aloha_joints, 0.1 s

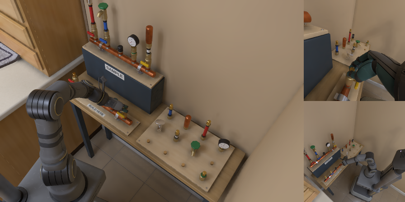R joints -29 15 -15 122 122 -56 -10, 467 -46 133, 52 -15 -84, -27 -96 1, 7, tips 13 28 104, 19 47 105, 4 49 105. Torso joints 568. Base. Camera -172 -410 1105, 58 21 -78, 38 -92 4
[-0.501, 0.259, -0.258, 2.123, 2.131, -0.973, -0.166, 0.09, 0.013, 0.028, 0.104, 0.019, 0.047, 0.105, 0.004, 0.049, 0.105, 0.568, 0.000, 0.000, 0.000]

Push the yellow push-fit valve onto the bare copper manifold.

[-0.500, 0.258, -0.259, 2.126, 2.126, -0.968, -0.162, 0.09, 0.013, 0.027, 0.104, 0.019, 0.048, 0.105, 0.004, 0.050, 0.105, 0.568, 0.000, 0.000, 0.000]
